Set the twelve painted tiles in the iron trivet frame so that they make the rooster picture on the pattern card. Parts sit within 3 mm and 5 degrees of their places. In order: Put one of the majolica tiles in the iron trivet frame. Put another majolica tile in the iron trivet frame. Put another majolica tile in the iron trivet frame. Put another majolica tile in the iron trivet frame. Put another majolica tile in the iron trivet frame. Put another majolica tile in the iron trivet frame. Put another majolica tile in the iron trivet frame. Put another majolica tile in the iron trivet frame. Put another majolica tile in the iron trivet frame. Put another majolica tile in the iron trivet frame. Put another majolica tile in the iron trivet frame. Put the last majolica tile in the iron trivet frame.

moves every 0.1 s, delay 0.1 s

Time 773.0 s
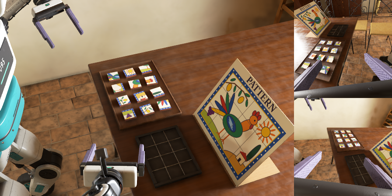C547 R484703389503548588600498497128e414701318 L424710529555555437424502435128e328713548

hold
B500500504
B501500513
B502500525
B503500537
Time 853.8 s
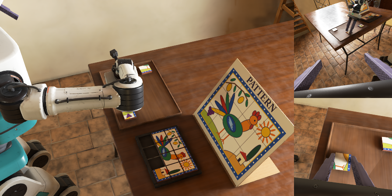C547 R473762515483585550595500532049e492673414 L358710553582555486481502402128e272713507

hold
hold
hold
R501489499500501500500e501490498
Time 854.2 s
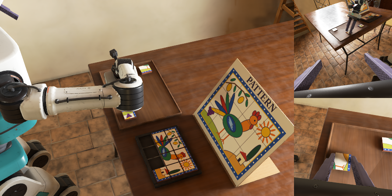C547 R472762516483585550595500532049e492673414 L358710553582555486481502402128e272713507

R503479495500504500500
R508476484499515500500e502481479
R513478472499525500500e502483468
R517484465500531500500
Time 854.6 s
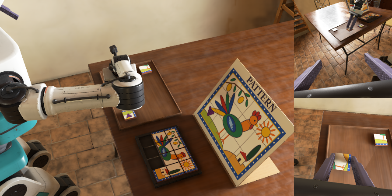C547 R475754511491585552599500517049e492667410 L358710553582555486481502402128e271714507

R518490463500535501500
R519495462500537501500
R520495461500537500500
R520497459500537500500e497505484
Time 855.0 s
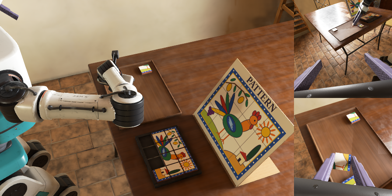C547 R483750494518585550594500465049e492666394 L358710553582555486481502402128e272713507

R520498458500538500500e498504490
R520499458500538500500e499503493
R519499457499538500500
R519500456499538500500
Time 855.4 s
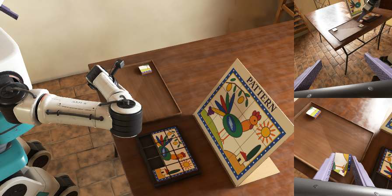C547 R491749475542585533560501420049e491668388 L358710553582555486481502402128e271713507

R518500457499538500500
R517501457499537501500
R517501456499537501500e500501499
R517502456499538500500e500500498
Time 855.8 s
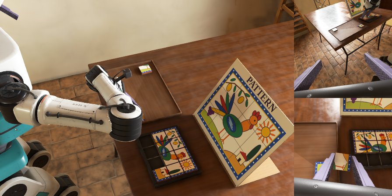C547 R499749456552585505508501400049e491671386 L358710553582555486481502402128e272713507

R516501456499538500500e500500496
R515502456499537500500
R515502457500537500500
R514503458500537500500
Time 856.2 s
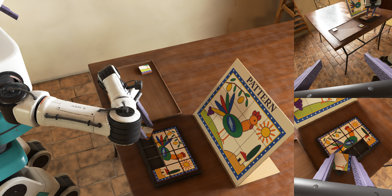C547 R506749437546585475452500412049e490671384 L358710553582555486481502402128e271714507

R514504458500537500500
R513506460500535500500
R513509462499533500500
R509514473499524500500e499501497
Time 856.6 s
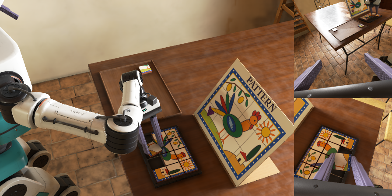C547 R512752419526585454413500451049e488673378 L358710553582555486481502402128e271714507

R505518486500513499500
R502513495
R500506499500501500500
hold
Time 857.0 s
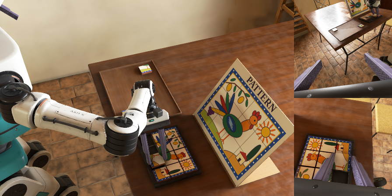C547 R514758413517585450405500468049e488674378 L358710553582555486481502402128e272713507

hold
R500504500502499495500
R499509500503499492500
R499509500502500495500
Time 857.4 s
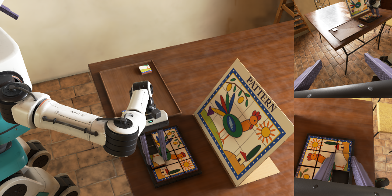C547 R514759413521585451406505467049e488674377 L358710553582555486481502402128e272713507

R500506500
R500504500
hold
hold
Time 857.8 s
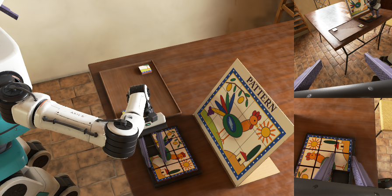C547 R514761413523585452406508468049e488675377 L358710553582555486481502402128e272713507

R500500500500500499510
R500500500500500499509
hold
hold
hold
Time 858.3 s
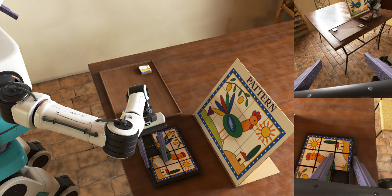C547 R514761413524584452406508468059e488675377 L358710553582555486481502402128e272713507

hold
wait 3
R500489503500499500508
R500479509500497500500
R499476527500491501500
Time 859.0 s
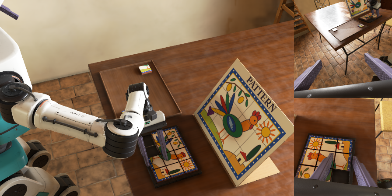C547 R514758414525584453406509466058e488675376 L358710553582555486481502402128e272713507

R498479547499484501500
R497486560498479501500
R497491565499477501500e509497548
R497495566499477500500e506495549
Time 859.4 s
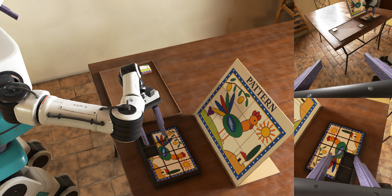C547 R513751435535584459418506443066e491673388 L358710553582555486481502402128e272713507

R496497566499477500500
R496498567499477500500
R496498567500477500500
R496499567500477500500
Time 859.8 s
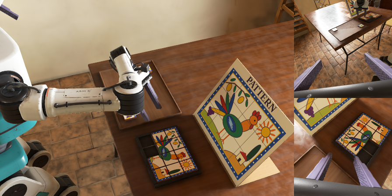C547 R512749465547584472442505418066e492672410 L358710553582555486481502402128e272713507

R496499567499476500500
R496500567499476500500
R496501567500477500500e486498539
R496501567500477500500
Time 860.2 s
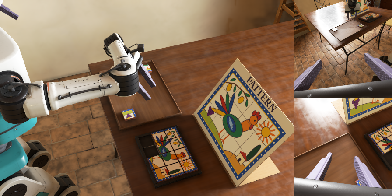C547 R510749494553584488474502403066e488673429 L358710553582555486481502402128e272713507

R496501567500476499500
R495503567500476499500
R495505567500476499500
R496508565500477499500
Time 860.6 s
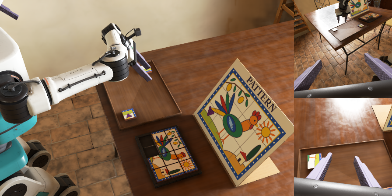C547 R507750524555583506510501400066e480674446 L358710553582555486481502402128e272713507

R496511558500480499500
R497517539501486500500
R500520519501492500500
R502513506
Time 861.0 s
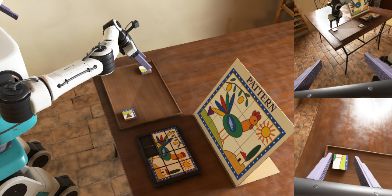C547 R505756545552583519534500406066e467679460 L358710553582555486481502402128e272713507

R501505501
hold
hold
hold
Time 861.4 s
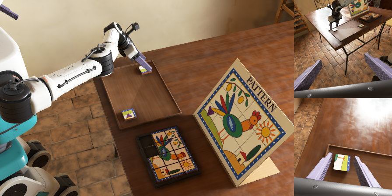C547 R506758546552583520536500407066e466682460 L358710553582555486481502402128e272713507

hold
R501506500
R501512500
R500511500
R500507500
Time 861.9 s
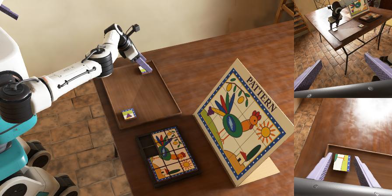C547 R506761546552583520536500407066e465683461 L358710553582555486481502402128e272713507

hold
R500501500
R500500500500500499474
hold
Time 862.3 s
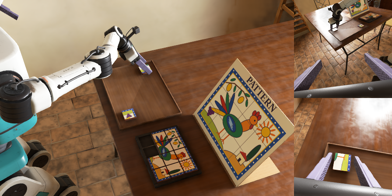C547 R506762546552583520536500407066e465684461 L358710553582555486481502402128e272713507

hold
hold
hold
hold
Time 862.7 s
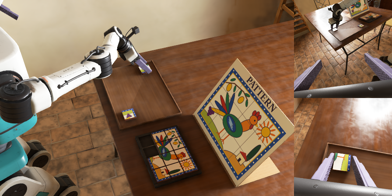C547 R506762546553583520536500407049e465684461 L358710553582555486481502402128e272713507

hold
hold
R500490499
R500480495500502501500
R502474479500509501500
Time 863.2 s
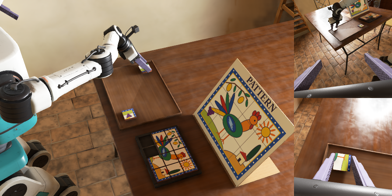C547 R506759546553583520536500407049e465683461 L358710553582555486481502402128e272713507

R503475461500515500500
R504481447500520500500
R504489439499523500500
R503494436499524500500
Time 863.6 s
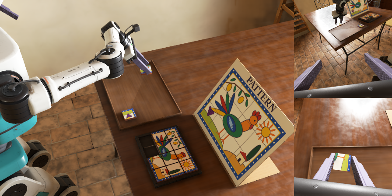C547 R507750528556583508512501401049e475676452 L358710553582555486481502402128e272713507

R503496436499525501500e518493473
R504497436499525501500e516493473
R503499436499525501500
R503500435499525500500
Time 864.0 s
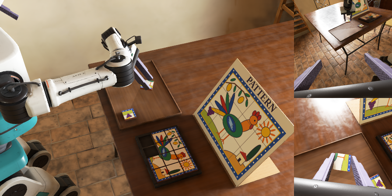C547 R508748500554583488476501403049e484672439 L358710553582555486481502402128e272713507

R502500436499525500500
R502501436499525501500
R502501436499525501500
R502502436499525500500
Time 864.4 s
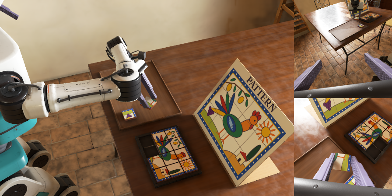C547 R509748472546583469443501418049e490673424 L358710553582555486481502402128e272713507

R501503436499525500500
R501504436499525501500e504499458
R501505438499524501500 Le500500500
R501509442499523500500
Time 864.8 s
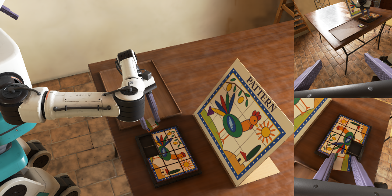C547 R510750444531583454417501444049e493673405 L358710553582555486481502402128e271714508

R501513449499520500500
R500518467499513501500
R500518485500506500500
R500512495
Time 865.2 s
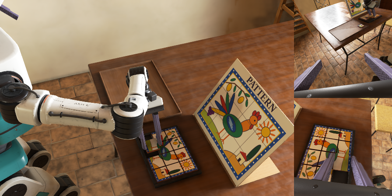C547 R510756426518583447406500467049e492674391 L358710553582555486481502402128e272713507

hold
hold
hold
R499505500501500496500
R499509500503500492500
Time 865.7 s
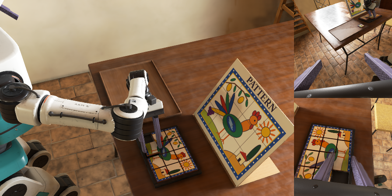C547 R510758425518583447405500467049e491676391 L358710553582555486481502402128e272713507

R499509499502500494500
R500506500
hold
R500501500
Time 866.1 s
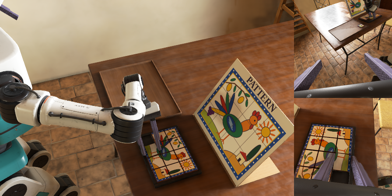C547 R510761425525583449406508468049e491677390 L358710553582555486481502402128e272713507

hold
hold
R500501500500500500510
R500501500500500500509
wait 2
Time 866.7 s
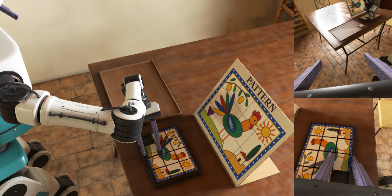C547 R510761425525583449406508468057e491677390 L358710553582555486481502402128e272713507

hold
hold
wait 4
R499489503500497500508
R497480508500492500500
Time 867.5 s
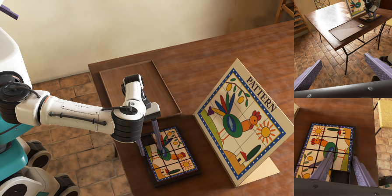C547 R510761425525582449406508467058e491677390 L358710553582555486481502402128e272713507

R492480520501481501500
R488486533501470502500
R485492540500464503500
R484496542499462503500
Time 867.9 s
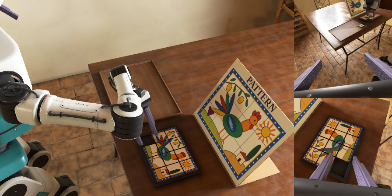C547 R506753436539584462423507437058e491674391 L358710553582555486481502402128e272713507

R483498543499461503500
R483499543499461503500
R483501543499461502500e501494512
R482502544499461502500
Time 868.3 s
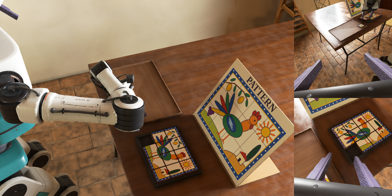C547 R498753455551585487472503404066e492673397 L358710553582555486481502402128e272713507

R481503543498463502500
R482506539498466502500
R487512528499475502500
R493515515500485501500
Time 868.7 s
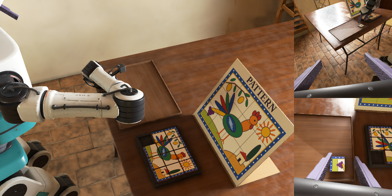C547 R491755473549586512525500403066e493672402 L358710553582555486481502402128e272713507

R497510506
R499503502
R500500500500500500500e500497502
R500500500
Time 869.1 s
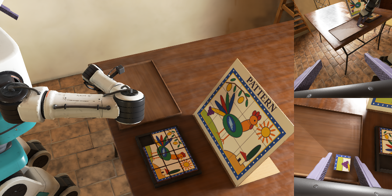C547 R489758476547587516533500406066e492674403 L358710553582555486481502402128e272713507

hold
R500500500
R500504499
R500507498
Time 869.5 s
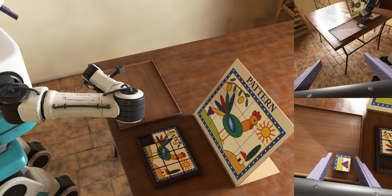C547 R489758476547587516533500406066e493673404 L358710553582555486481502402128e271714508

R500507499
R500506500
R500506500
R500505500
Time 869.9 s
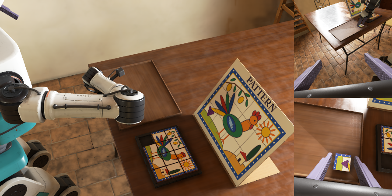C547 R489762475547587516533500406066e492675404 L358710553582555486481502402128e272714508

hold
hold
R500500500500500501474
hold
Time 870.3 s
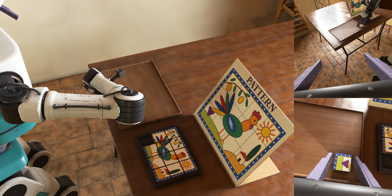C547 R489763475547587516533500406066e492675404 L358710553582555486481502402128e272714508

hold
R500500500
hold
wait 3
R500489498500498500500
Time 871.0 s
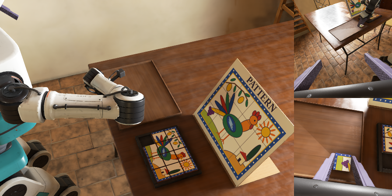C547 R489763475546587516533500406049e492675404 L358710553582555486481502402128e271714508

R502478496500494500500
R508477488500483500500
R512483480500471500500e490483433 Le501500500
R512489476500466500500e482487424
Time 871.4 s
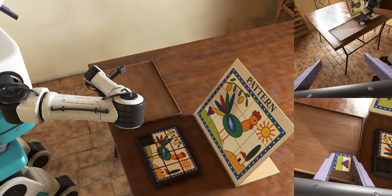C547 R491756473544587522545500411049e492671394 L358710553582555486481502402128e271714508

R510494477500467500500
R510498479500469500500
R510499480500471500500
R509499480500472499500
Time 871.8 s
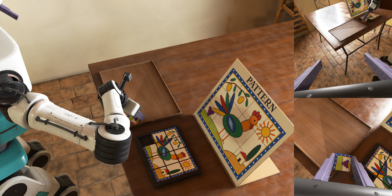C547 R496752463528587541582501443049e482668365 L358710553582555486481502402128e272713507

R509500481500473499500
R509501481499473500500
R508501481499473500500
R508502480500472499500
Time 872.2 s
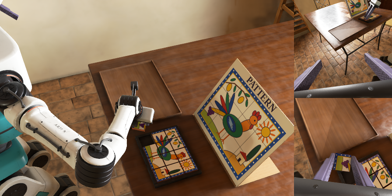C547 R500752454509587549598501481049e474670353 L358710553582555486481502402128e272713507

R508504478500471499500
R508507480500473500500
R505512487500480500500
R503514493500488500500
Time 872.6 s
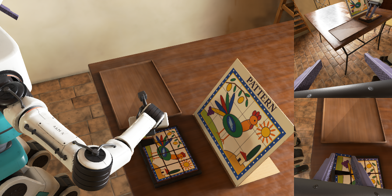C547 R503754445489587549598500522049e473670352 L358710553582555486481502402128e272713507

R501509496499495499500
hold
hold
hold
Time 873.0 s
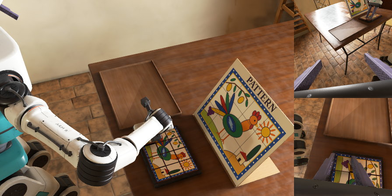C547 R504758443484587547595500532049e475670354 L358710553582555486481502402128e272713507

R499505500502499496500
R499509500503499493500
R499509500502500495500
R500506500
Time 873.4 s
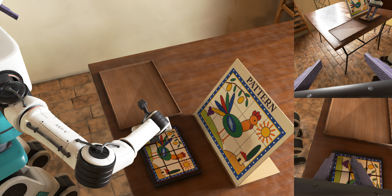C547 R504760443489587549594494533049e474671353 L358710553582555486481502402128e272713507

R500503500
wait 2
R500501500500500500510
R500501500500500500509
hold
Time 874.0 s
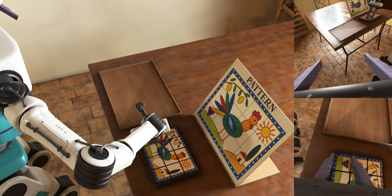C547 R504761443490586549594492533049e474671353 L358710553582555486481502402128e272713507

hold
hold
hold
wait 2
R500489500500500500540
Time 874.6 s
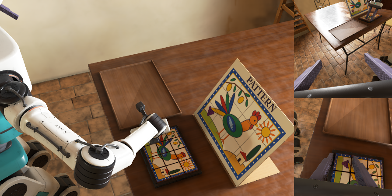C547 R504762443490587549594492533058e474671353 L358710553582555486481502402128e272713507

R500476500500500500540
R500461499500501500540
R501449496500503500540
R505445488499508501540e482506483
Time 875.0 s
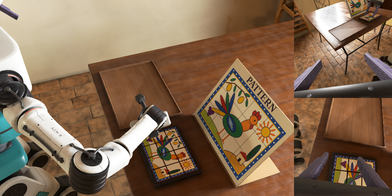C547 R504749443491586549595492531099e471671350 L358710553582555486481502402128e272713507

R509449478499515502500e478510481
R514462464499524503500e472513478
R519475453499531504500e467514477
R520488450499534504500
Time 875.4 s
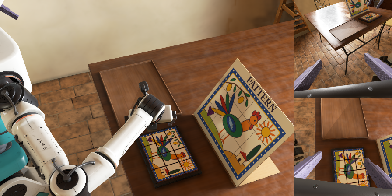C547 R509729430503587549600495503128e461675341 L358710553582555486481502402128e272714508

R519495453499532504500
R514499463499524503500
R510499476499516502500
R505500488499508501500
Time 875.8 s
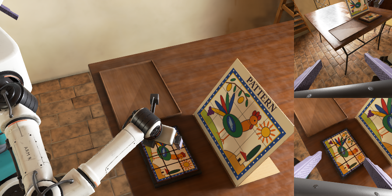C547 R516727412518588544593500462128e449679334 L358710553582555486481502402128e272714507

hold
hold
R500501500500500500500
hold
R500500500
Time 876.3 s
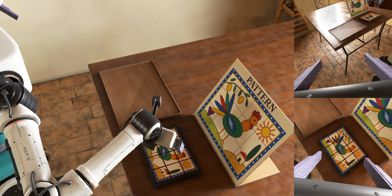C547 R517727410520588543591500458128e447679333 L358710553582555486481502402128e272713507

hold
hold
hold
hold
